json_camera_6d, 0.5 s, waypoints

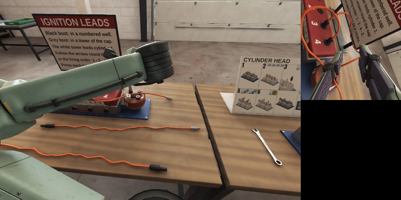R -110 -121 463, -49 -17 85, 32 -95 0, 31. Base. Camera 500, 0 -76 -65
{"arm": {"position": [-0.110, -0.121, 0.463], "rotation": [-0.808, -0.276, -0.520, 0.325, -0.946, -0.002], "gripper": 0.031}, "base": [0.000, 0.000, 0.000]}

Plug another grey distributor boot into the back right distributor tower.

{"arm": {"position": [0.032, -0.062, 0.568], "rotation": [-0.943, -0.213, -0.257, 0.150, -0.958, 0.243], "gripper": 0.035}, "base": [0.000, 0.000, 0.000]}
